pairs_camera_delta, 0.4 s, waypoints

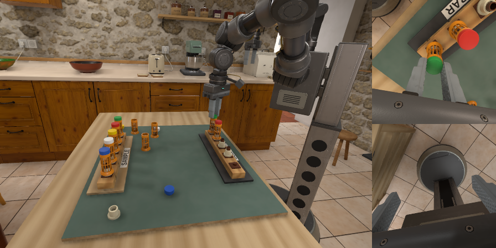R 360 -352 1097, -5 92 38, 58 -29 77, 110. L 111 -40 766, -5 92 38, -71 23 -67, 23. Base. Camera 1222, 5 -92 -38

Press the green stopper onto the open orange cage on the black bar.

R: position x=-2 y=+0 z=-1 rotation rx=+0.0 ry=+0.0 rz=-0.1 | L: position x=-2 y=+11 z=+4 rotation rx=-0.2 ry=+0.5 rz=-0.9 grip=-23 | base forward=+0 left=+0 turn_left=-0.1
